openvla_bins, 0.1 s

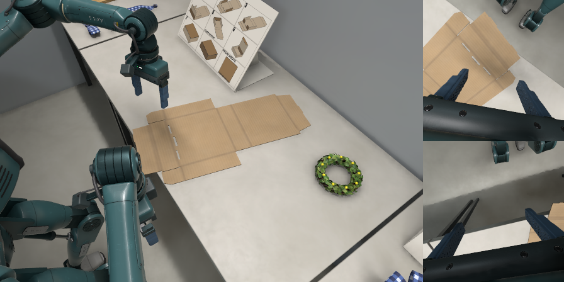R -153 164 648, -1 60 80, -52 -69 51, 110. L -171 -125 844, -3 71 70, -82 -42 38, 88. Base. Camera 1616, 1 -60 -80

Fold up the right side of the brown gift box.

128 128 128 128 128 128 255 133 130 128 125 118 119 195 128 128 128
